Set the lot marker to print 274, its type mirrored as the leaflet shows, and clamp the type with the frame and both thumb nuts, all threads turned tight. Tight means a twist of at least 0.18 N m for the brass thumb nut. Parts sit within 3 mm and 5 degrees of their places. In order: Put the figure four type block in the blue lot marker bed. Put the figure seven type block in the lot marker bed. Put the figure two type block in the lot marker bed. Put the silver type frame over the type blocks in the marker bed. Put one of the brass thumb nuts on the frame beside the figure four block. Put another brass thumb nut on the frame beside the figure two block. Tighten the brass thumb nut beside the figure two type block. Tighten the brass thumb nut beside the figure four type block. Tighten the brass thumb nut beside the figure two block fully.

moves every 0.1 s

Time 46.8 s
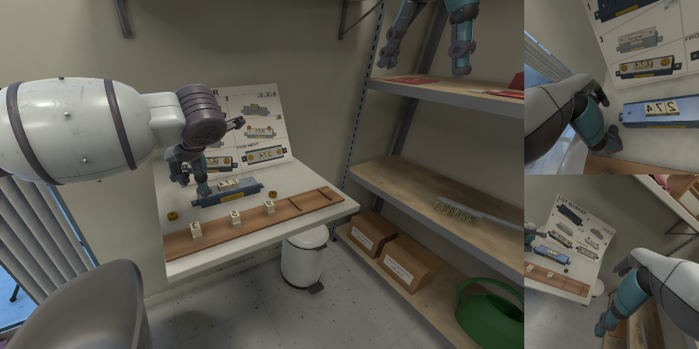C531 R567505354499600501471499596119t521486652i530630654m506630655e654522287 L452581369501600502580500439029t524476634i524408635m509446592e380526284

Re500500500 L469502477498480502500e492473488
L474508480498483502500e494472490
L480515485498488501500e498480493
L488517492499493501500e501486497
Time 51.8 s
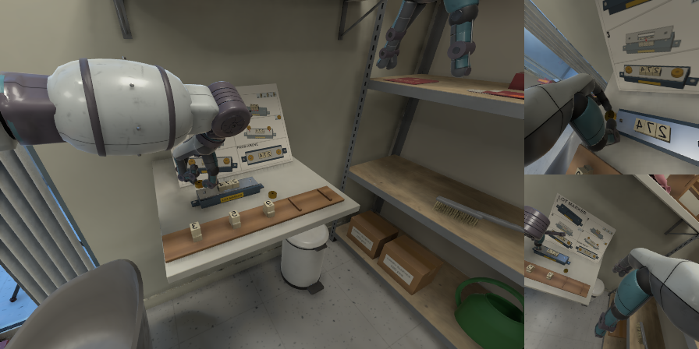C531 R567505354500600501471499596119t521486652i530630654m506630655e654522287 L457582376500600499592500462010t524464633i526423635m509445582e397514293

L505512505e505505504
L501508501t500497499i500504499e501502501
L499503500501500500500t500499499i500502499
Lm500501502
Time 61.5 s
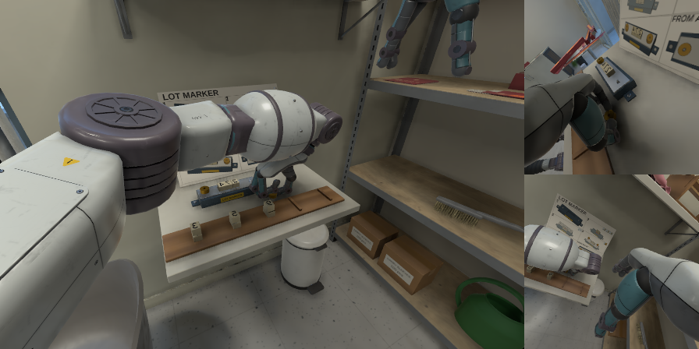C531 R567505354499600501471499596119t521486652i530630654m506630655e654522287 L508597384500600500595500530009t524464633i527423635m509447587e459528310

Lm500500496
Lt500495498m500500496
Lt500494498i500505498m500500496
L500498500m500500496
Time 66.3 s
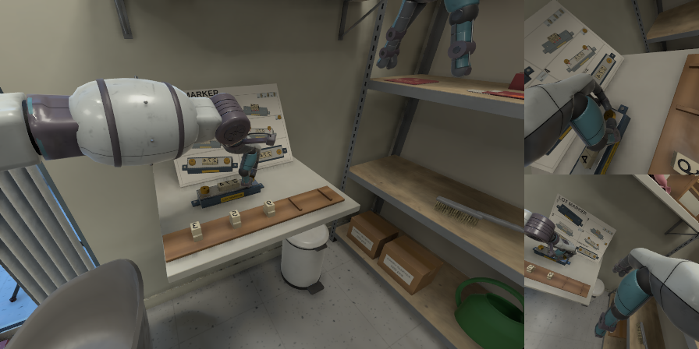C531 R567505354499600501471499596119t521486652i530630654m506630655e654522288 L491589395498600500475500403009t525463632i526422635m509444578e398521295

hold
L500500499500502499500
hold
Lt500496500i501507498
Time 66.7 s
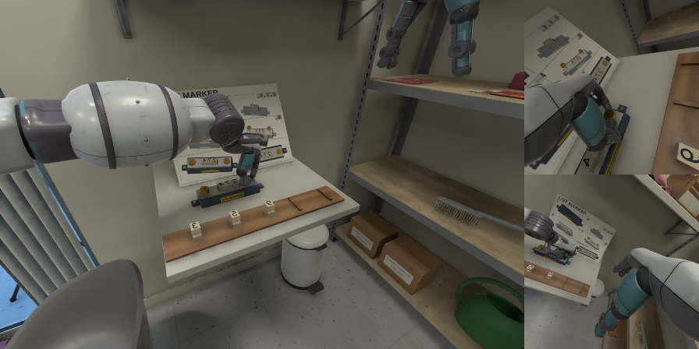C531 R567505354499600501471499596119t521486652i530630654m506630655e654522288 L491589394499600500472500404009t525463632i526422635m509444578e396523294

hold
Lt500498500i501503499
Lt500500499i500500499
L500500499t500501499
Li500500499
L500494500t500501500i500499500
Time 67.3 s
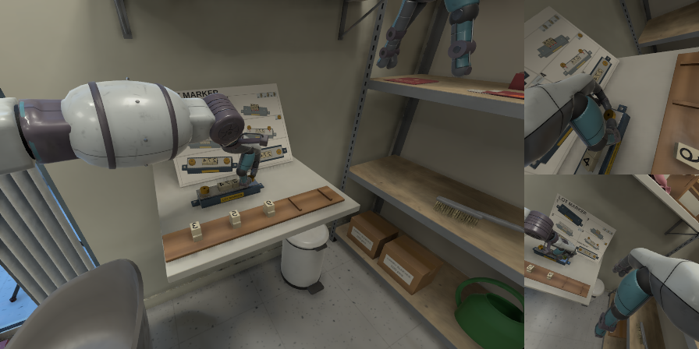C531 R567505354499600501471499596119t521486652i530630654m506630655e654522288 L491589394499600500472500404011t525464632i526420635m509444578e396523294

L500485500t500502500e500490498
L500478498499497500500t500505500i499495500m500500501e502484498
L499477495498491499500t500509502i499492500m500501506
L499482493497486498500t500510502i499489500m500500507
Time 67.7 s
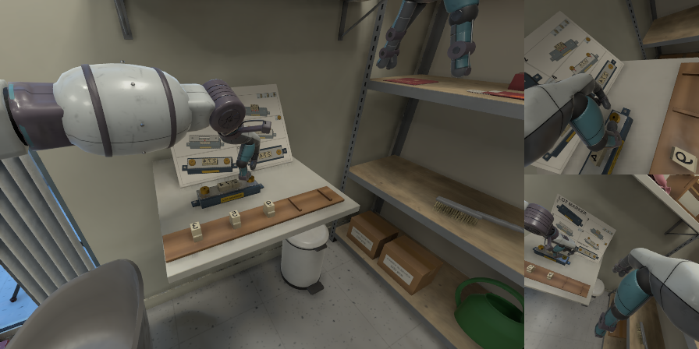C531 R567505354499600501471499596119t521486652i530630654m506630655e654523288 L490581393501600499479499402021t525471633i525414635m509445582e396519294

L499488492495483498500t498511507i498489505m500500507
L499493491494482499500t497511512i497490511m500500507
L499495490494482500500t496511515i497492514m500501506e510486502
L499495490495482500500t498509513i498490514m500501505e510486502
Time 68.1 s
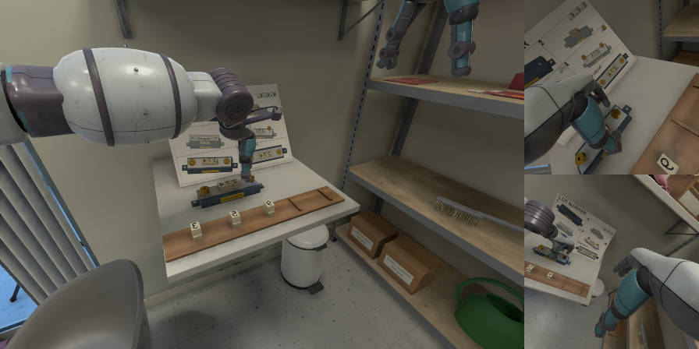C531 R567505354500600501471499596119t521486652i530630654m506630655e654522288 L490578389504600492504492400042t521485648i522400649m509445591e398514294

L499495490495482500500t501505507e509487501
L499495491494482500500e511490503
L499496491493482501500t501501501e513491504
L499495492494482501500t500502501e513491504
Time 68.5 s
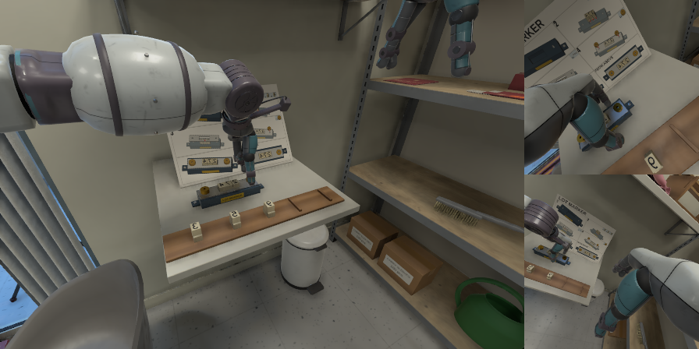C531 R567505354500600501471499596119t521486652i530630654m506630655e654522288 L490576385507599485529484406049t522489653i521394655m509446592e402510295

L499499491494484501500e511493503
L499499493495488501500t499501500
L500499497497494501500
hold
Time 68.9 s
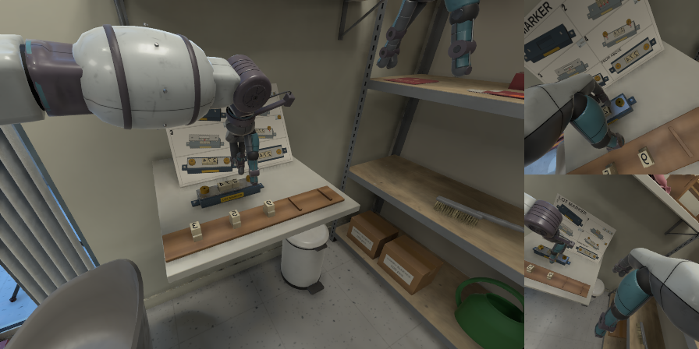C531 R567505354499600501471499596119t521486652i530630654m506630655e654522288 L490575382509598481542479412050t522490653i521394655m509446592e406507296

hold
hold
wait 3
L500507501
L500514501500499500500
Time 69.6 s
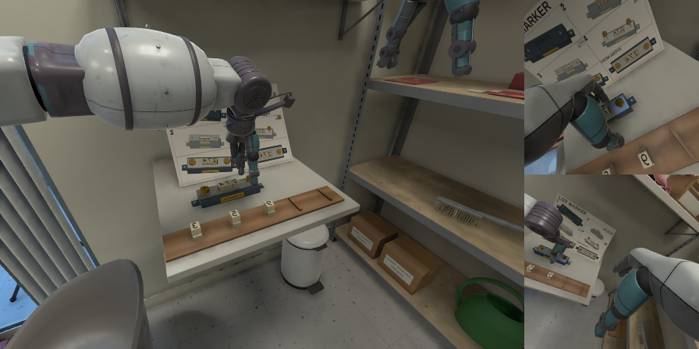C531 R567505354499600501471499596119t521486652i530630654m506630655e654522288 L490577383509598481542479412050t522490653i521394655m509446592e406508296

L500517501
L501513502
L507507508
L514502514
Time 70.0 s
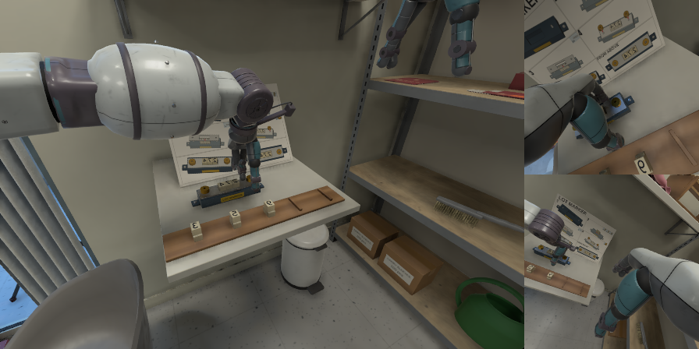C531 R567505354500600501471499596119t521486652i530630654m506630655e654522288 L491581385509598481543479412050t522490653i521394655m509446592e408511297

L520500514e522500509
L523500508
L523500496i502503500
L519500486i502506500
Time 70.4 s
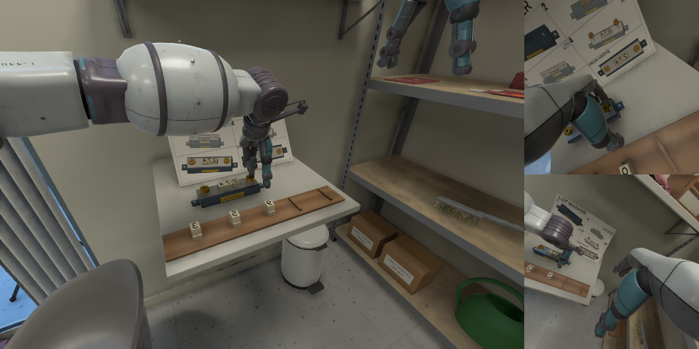C531 R567505353500600501471499596119t521486652i530630654m506630655e654522287 L499581386509598481543479412054t521490653i521387654m509446592e415511300

L508499479i502508500
L497499477i500510500
L485499483i499508500e481495491
L478500491e481496491
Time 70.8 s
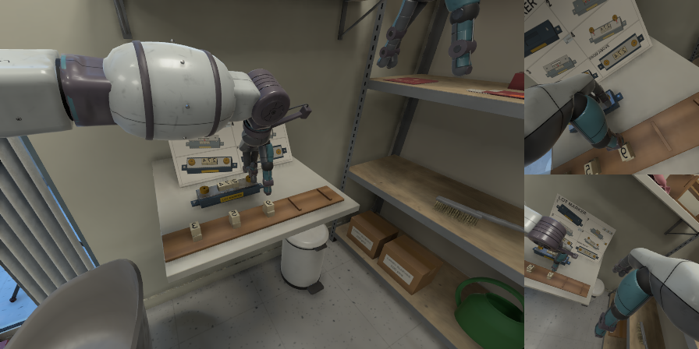C531 R567505354499600501471499596119t521486652i530630654m506630655e654522288 L497581380509598482542480412048t521490653i522398654m509446592e411510299

L479500503i499498500e485499493
L484501512i499496500e494503498
L494501519i499496500e506504504
L504501522i500493500e514504507
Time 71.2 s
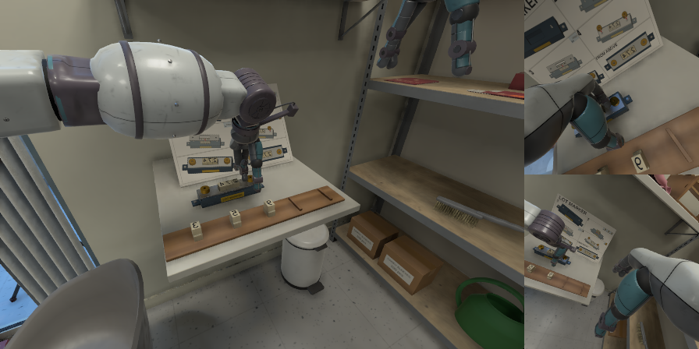C531 R567505354500600501471499596119t521486652i530630654m506630655e654523288 L492582384509598481543479412048t521490653i520398654m509446592e408511298

L515500517i501492500
L523502509
L524501497
L518500487i502504501
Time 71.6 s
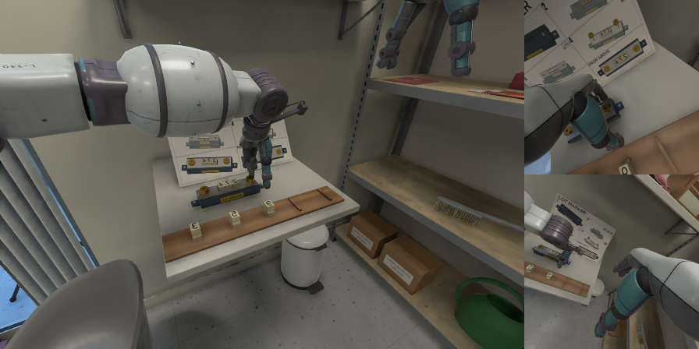C531 R567505354499600500471499596119t521486652i530630654m506630655e654522287 L499582387509598481543479412054t522490653i521387654m509446592e415512300

L508499479i501506501
L497500477i500508501e487493493
L486500482i498509501
L477500490i496508500
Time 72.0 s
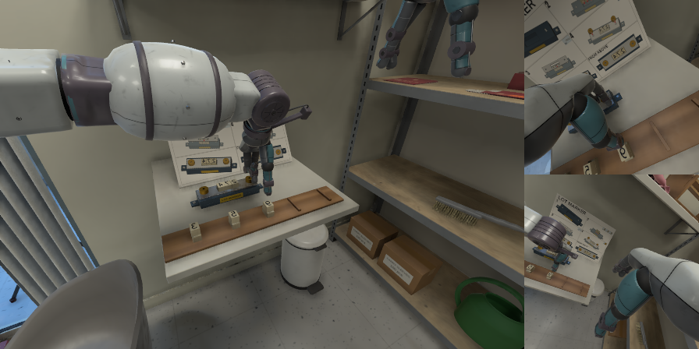C531 R567505354499600501471499596119t521486652i530630654m506630655e654523288 L497582380509598482542480411049t521490653i523396655m509446592e411510299

L476500503
L483501513i498500500
L495501520i499498500
L505500521i500495500
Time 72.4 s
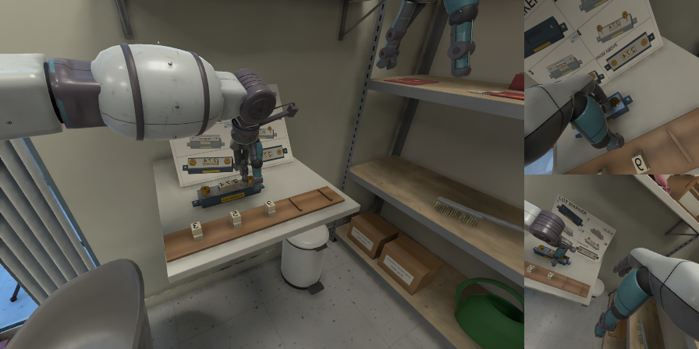C531 R567505354500600501471499596119t521486652i530630654m506630655e655522288 L492582384509598481543479412047t521490653i521400655m509446592e408511298

L515500516i501493499e519501508
L522501508i501496499e520500508
L524501496i502500500e515497505
L519501487i502504501
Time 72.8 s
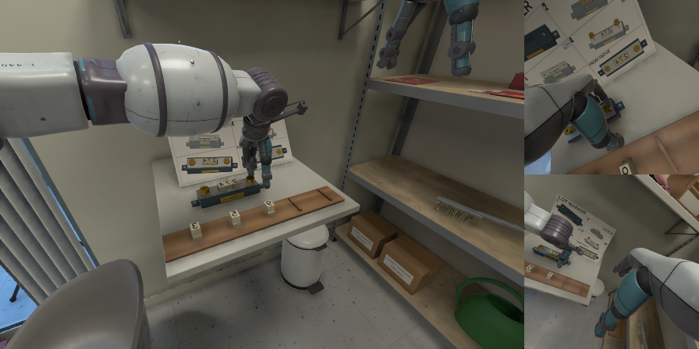C531 R567505354500600501471499596119t521486652i530630654m506630655e654522287 L499582387509598481543479412054t521490653i521386654m509446592e415511300

L509500479i502507501
L498500477i500510501
L486500482i499511500
L478500491i498506500
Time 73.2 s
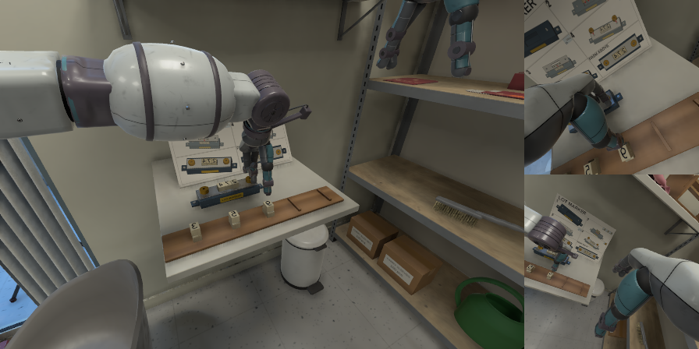C531 R567505354499600501471499596119t521486652i530630654m506630655e654523288 L497582380509598482542480412049t521490653i523397655m509446592e411510299

L478500503i498501500e487499494
L484501513i498497500e495501498
L495500519i499496500e506502503
L504500521i500494500e514503507
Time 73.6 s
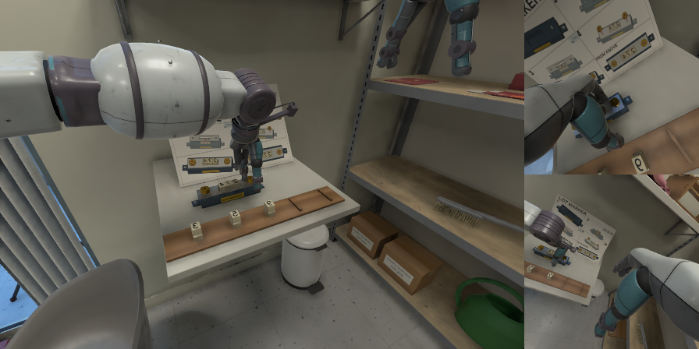C531 R567505354500600501471499596119t521486652i530630654m506630655e654522288 L492581385509598481543479412049t521490653i520397655m509446592e408510298

L515501515i501495500e519504509
L522501508e519502508
Re501499498 L524502496i502500500e513499505
L519501487i502504501
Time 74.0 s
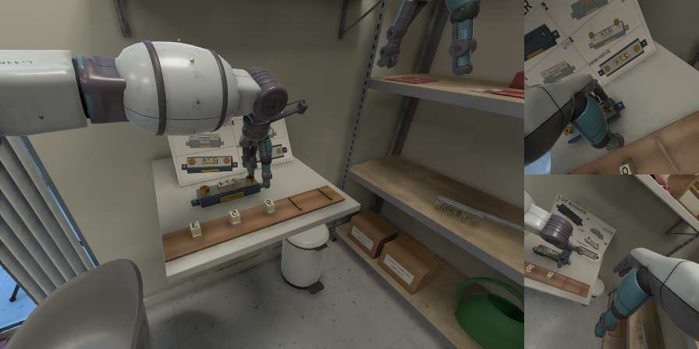C531 R567505353500600501471499596119t521486652i530630654m506630655e654522287 L499581386509598481543479412054t521490653i521386654m509446592e415511300

L509499479i502507501
L498500477i500509501
L486500482i499510500
L477501490i496508500
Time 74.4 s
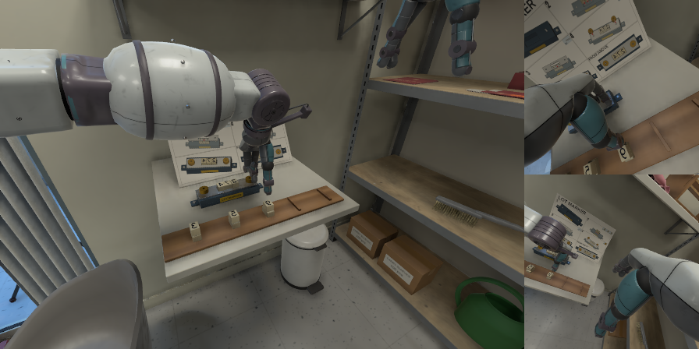C531 R567505354499600501471499596119t521486652i530630654m506630655e654522287 L499581380509598482542480411050t521490653i524395655m509446592e411510299

L473500503i497502500e485498493
L476501512i498499500
L486500511i499497500
Li500497500
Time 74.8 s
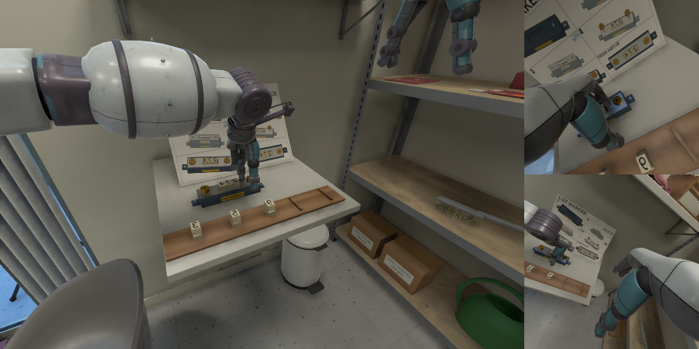C531 R567504353500600501471499596119t521486652i530630654m506630655e654522287 L490581383509598481543479412049t521490653i521396655m509446592e406510296

hold
L500500500
hold
hold
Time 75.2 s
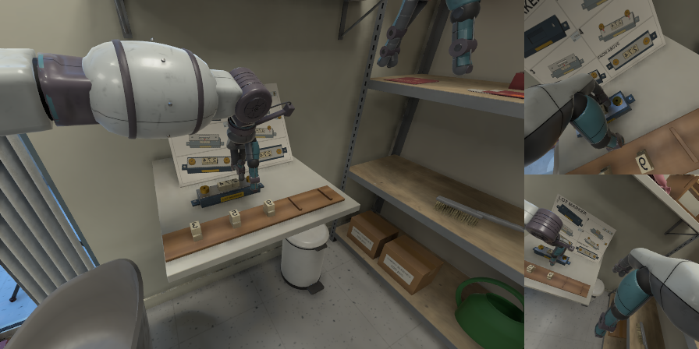C531 R567504353499600501471499596119t521486652i530630654m506630655e654522288 L490581383509598481543479412050t521490653i521394655m509446592e406510297

L500500500
hold
hold
L507500508
L515500515500501500500
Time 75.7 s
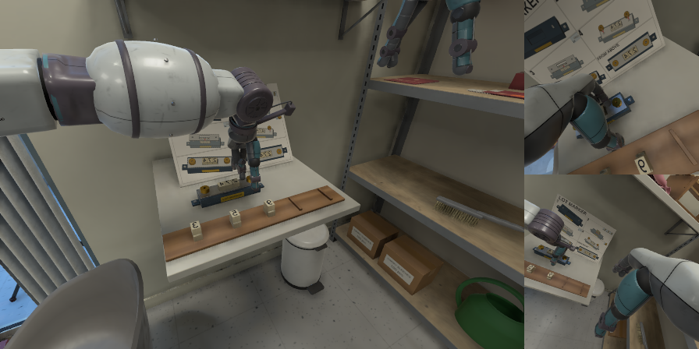C531 R567504353500600501471499596119t521486652i530630654m506630655e655522288 L491581385509598481543479412050t521490653i521394655m509446592e408510297

L521500514
L523500507
L523501496i502503500e515497505
L518501486i503506500
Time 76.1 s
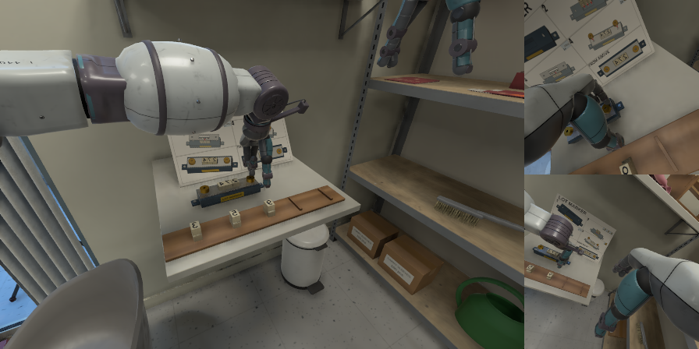C531 R567504353500600501471499596119t521486652i530630654m506630655e654522287 L499581386509598481542479412053t521490653i521388654m509446592e415511300

L508500479i502508500
L497500478i500509500
L485500484
L480501490i499502500
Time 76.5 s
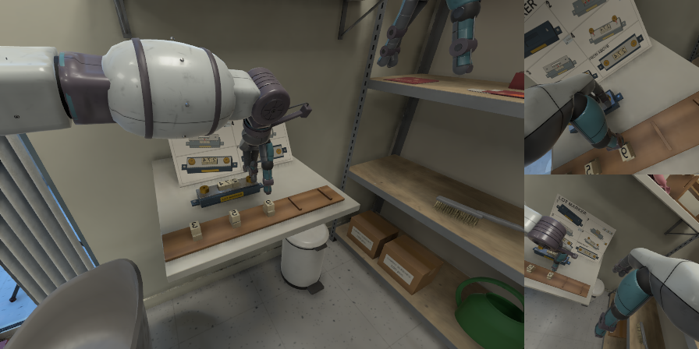C531 R567504353499600501471499596119t521486652i530630654m506630655e654522288 L498581380509598482542480411049t521490653i522397654m509446592e411509299

L485501496i499498500
Li499497500
hold
hold
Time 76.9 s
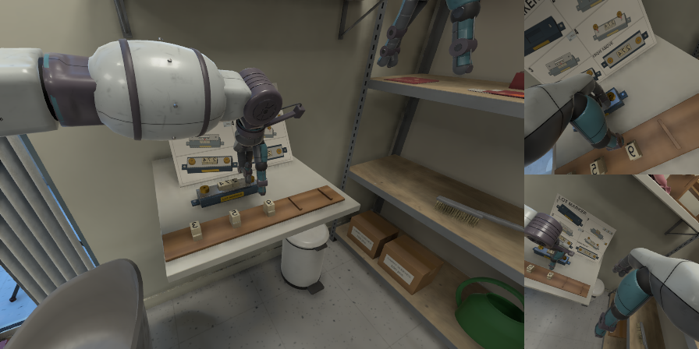C531 R567504353499600501471499596119t521486652i530630654m506630655e654522287 L495581379509598481542479412050t522490653i521395654m509446592e408510297

hold
L499500501
L497500503
L495500504
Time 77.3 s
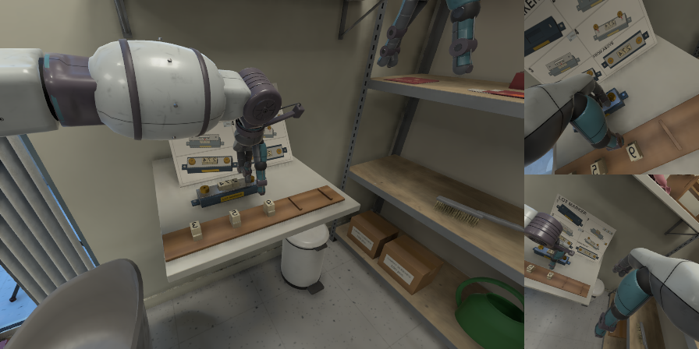C531 R567504353499600501471499596119t521486652i530630654m506630655e654522288 L494581379509598481542479412049t522490653i521396654m509446592e408510297

L495500504e500496499
L496500504i500497501e500496499
L496500505e500499500
L497500506
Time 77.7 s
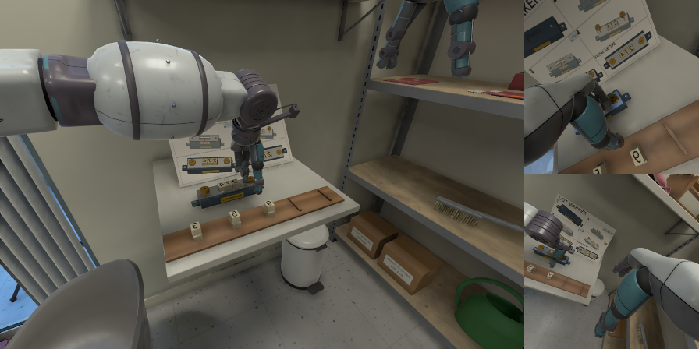C531 R567505354500600501471499596119t521486652i530630654m506630655e654522287 L492581381509598481542479412049t521490653i521395655m509446592e407510297

L498500507i501497500
L499501507
L500501507i501496499
L501500507i501495499
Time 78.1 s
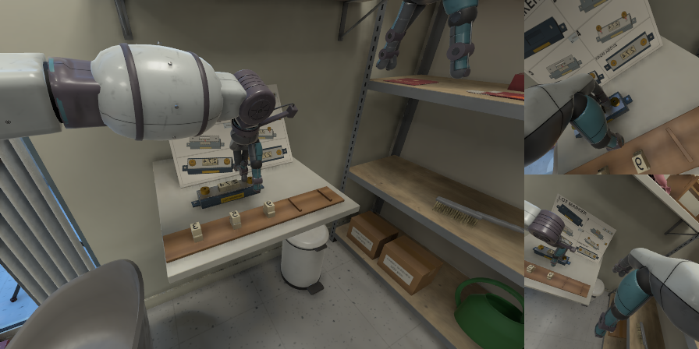C531 R567505354500600501471499596119t521486652i530630654m506630655e655522287 L492582384509598481542479412049t521490653i521395655m509446592e408511298

L502500507
L503500507
L504501506
L505500505
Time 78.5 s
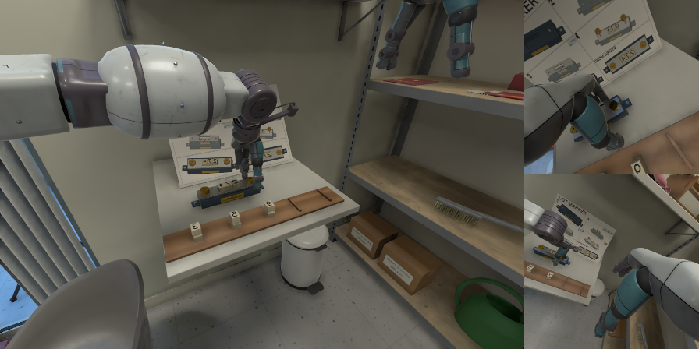C531 R567505354500600501471499596119t521486652i530630654m506630655e655522287 L492582386509598481542479412051t521490653i521391654m509446592e410512299

L505500505i502500500
L506500504i502501501
L507501503i501503501
L507501502
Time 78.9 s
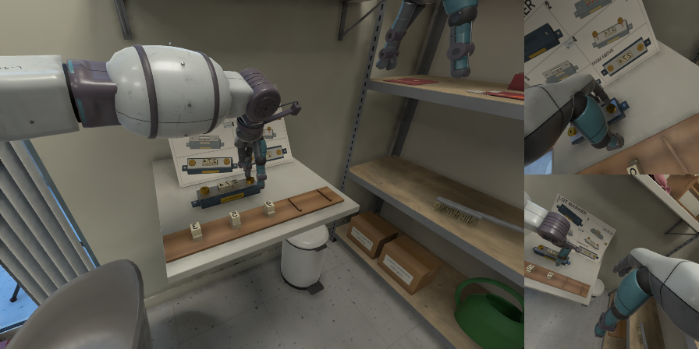C531 R567505354500600501471499596119t521486652i530630654m506630655e655522287 L495582388509598481542479412052t521490653i522390655m509446592e412512300

L506501501i500505500
L506500500i501506500
L506500500
L507500499i501507500
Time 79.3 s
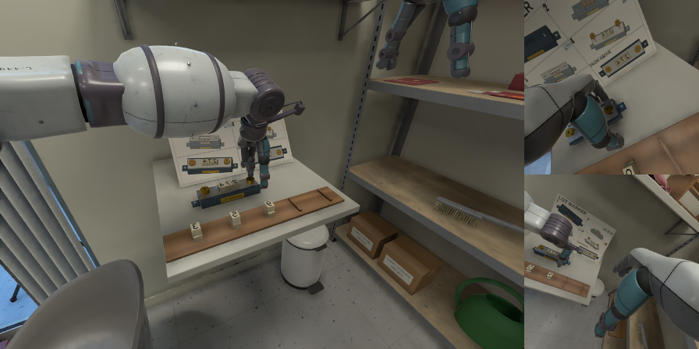C531 R567505354500600501471499596119t521486652i530630654m506630655e655522287 L497582388509598481542479412051t521490653i522391654m509446592e414512300

L506501498
Li500507501
hold
hold
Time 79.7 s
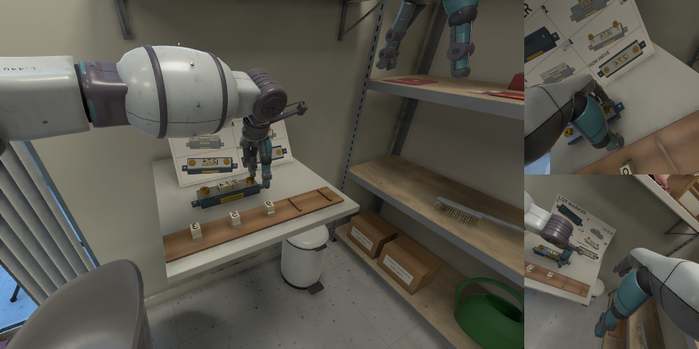C531 R567505354499600501471499596119t521486652i530630654m506630655e655522287 L498582388509598482542480411050t521490653i522393655m509446592e415512301

L500501499i499506500
L500498499
L500491499i499506500e502493499
L496484496e498488496
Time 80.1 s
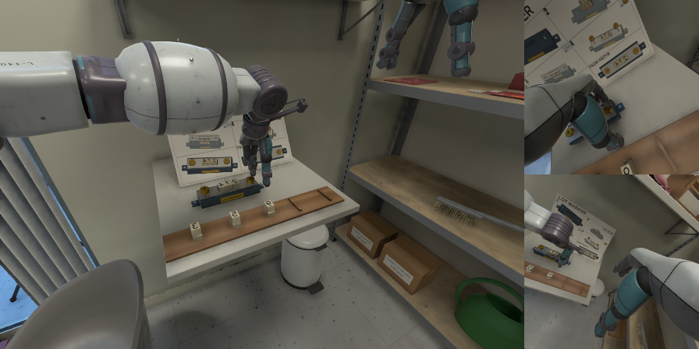C531 R567505354500600501471499596119t521486652i530630654m506630655e655522287 L498579388509598481542479411048t521490653i521397655m509446592e415511300

L484482491
L470485485i500497500
L458492480i500496500e459495480
L453497477i500496500e454495475
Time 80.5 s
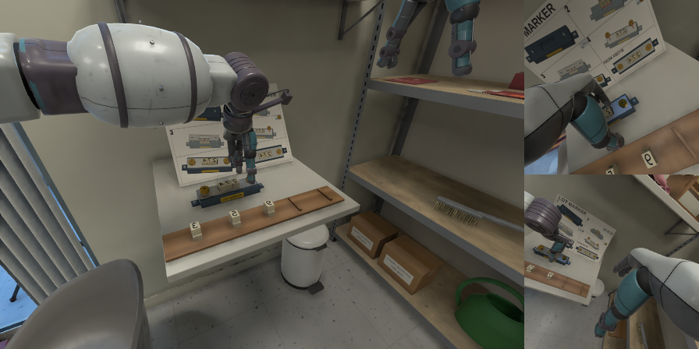C531 R567505354499600501471499596119t521486652i530630654m506630655e654522287 L485574381509598482542480411049t522490653i521396655m509446592e405507295

L452500476e455497474
L455501477e459498474
L459500479
L464500482
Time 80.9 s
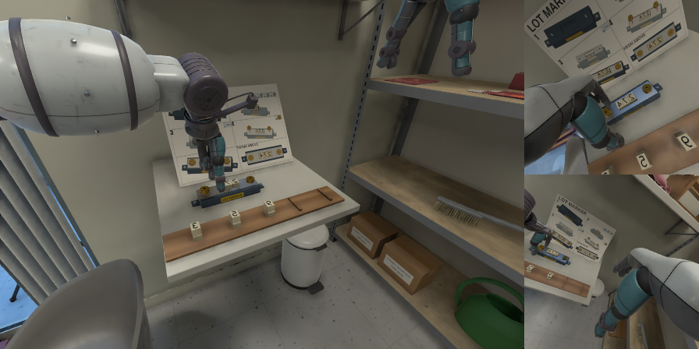C531 R567505354499600501471499596119t521486652i530630654m506630655e654522287 L470574374509598482542480411050t521490653i521394655m509446592e388506285

L470500484
L476501488
L483503491e486500488
L489505495e493498493
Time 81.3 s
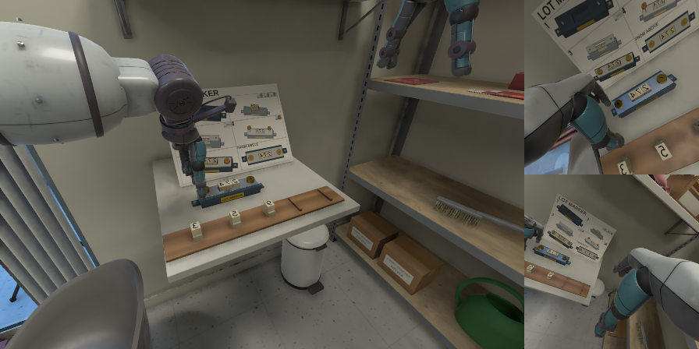C531 R567505354499600501471499596119t521486652i530630654m506630655e655522287 L459575368509598482542480412050t521490653i521394655m509446592e379508278

L495503498e497499497
hold
hold
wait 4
L500507500
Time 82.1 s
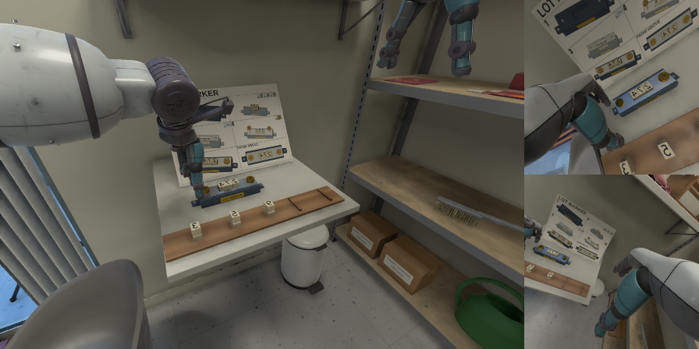C531 R567505354499600501471499596119t521486652i530630654m506630655e654522287 L458576368509598481542479412050t521490653i521394655m509446592e378507277

L500513500500499500500
L500516500
L502513502
L507508508
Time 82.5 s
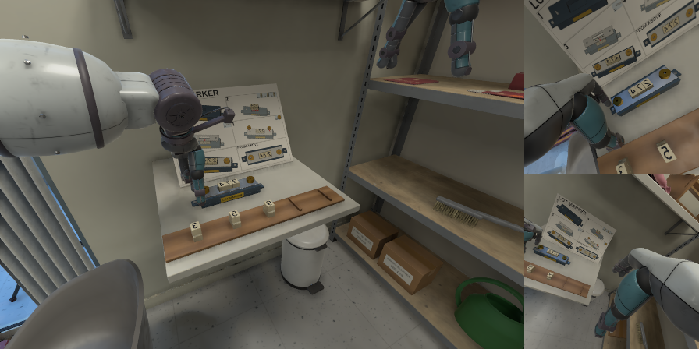C531 R567505354500600501471499596119t521486652i530630654m506630655e654522287 L458581368509598481543479412050t521490653i521394655m509446592e378510278

L514503514
L520500514e518497514
L523500508
L523500496i502504500
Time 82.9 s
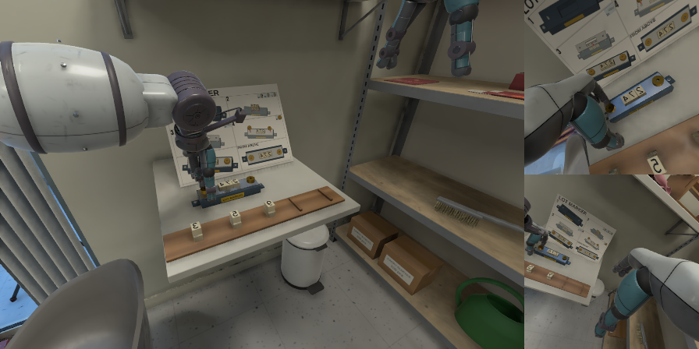C531 R567505354500600501471499596119t521486652i530630654m506630655e655522287 L464582373509598481543479412053t521490653i519389654m509446592e384510283

L518500486i503506500
L508500479i502509500
L497500477i500510500
L486499482i499508500e484497486
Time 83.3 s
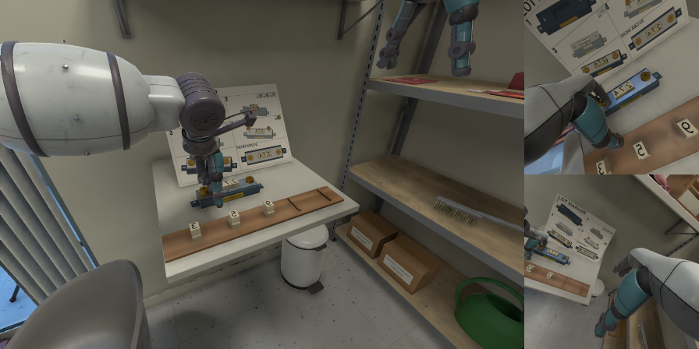C531 R567505354499600501471499596119t521486652i530630654m506630655e654522287 L468582367509598482542480412049t521490653i524396654m509446592e383510282

L478499491i498503500e484498486
L479500503i499498500e489501491
L484501513i499496500e496504498
L495501519e505502505
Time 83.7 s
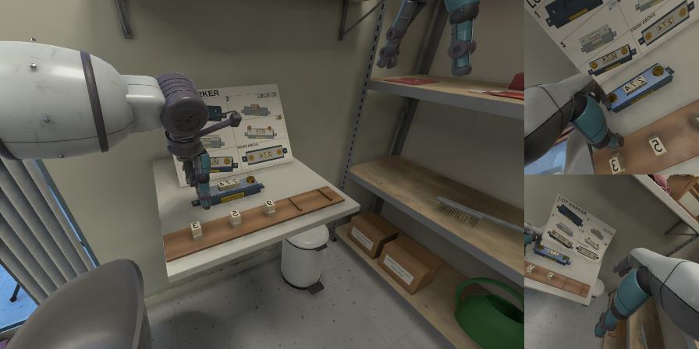C531 R567505354500600501471499596119t521486652i530630654m506630655e655522288 L461581366509598482543479412047t521490653i522400654m509446592e379510279

L504501522i500493500
L515501517i501492500
L523501509
L524501497i502500501
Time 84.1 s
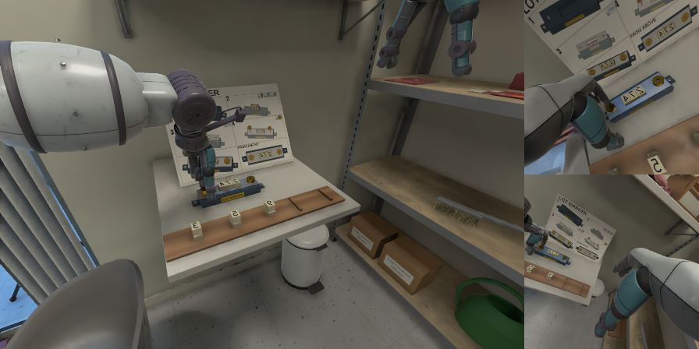C531 R567505354500600501471499596119t521486652i530630654m506630655e655522287 L464581372509598481543479412053t521490653i520388654m509446592e384510283

L519500487i502504501
L508500479i501506501e497495496
L497500477i500509501
L486500483i498509501
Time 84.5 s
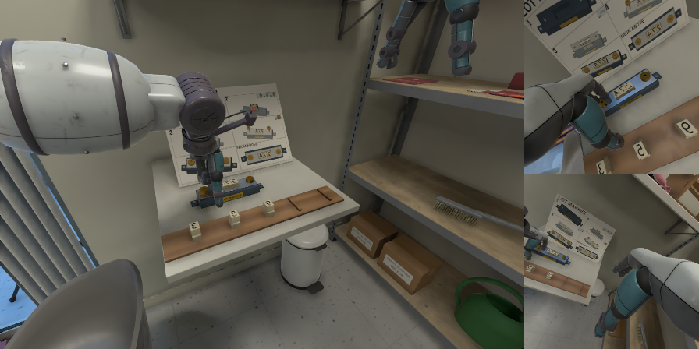C531 R567505354499600501471499596119t521486652i530630654m506630655e654522287 L469581367509598482542480411053t521490653i526389655m509446592e383509282

L477500490i496508500
L476500502
L482500512i498499499
L494501520i499497499e505502505
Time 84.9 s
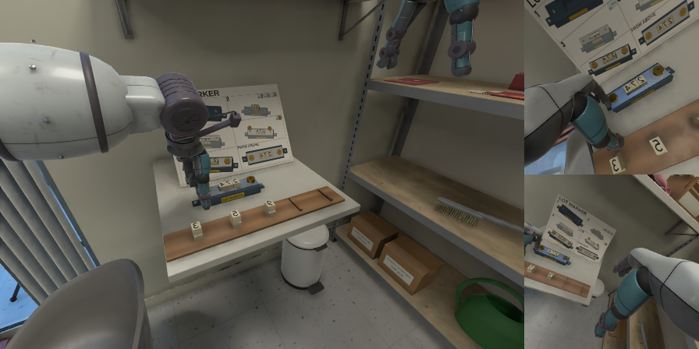C531 R567505354500600501471499596119t521486652i530630654m506630655e655522288 L461581366509598481542479412048t521490653i522398655m509446592e379510279

L505500521i499496500e513500511
L515500516i500494500e517497513
L523501508i501497500
L523501497
